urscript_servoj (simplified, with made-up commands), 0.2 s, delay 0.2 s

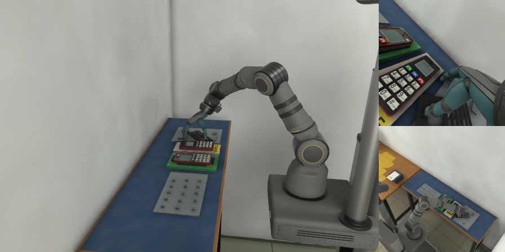R joints 1 28 -47 97 60 61 -78, 473 -200 26, -9 13 -99, 98 17 -7, 67, tips 13 -1 105, 18 79 105, 4 79 105. Torso joints 400. Base. Camera 277 1026 538, 17 -92 -35, -98 -18 0
servoj([0.0094, 0.4905, -0.8153, 1.6890, 1.0504, 1.0722, -1.3591])
rq_move(44)
set_thumb([0.013, -0.001, 0.105])
set_index([0.018, 0.079, 0.105])
set_middle([0.004, 0.079, 0.105])
set_torso([0.400])
set_base([0.000, 0.000, 0.0000])

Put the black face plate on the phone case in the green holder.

servoj([0.0134, 0.4863, -0.8233, 1.6607, 1.0342, 1.0967, -1.3362])
rq_move(41)
set_thumb([0.013, -0.001, 0.104])
set_index([0.018, 0.080, 0.105])
set_middle([0.004, 0.080, 0.105])
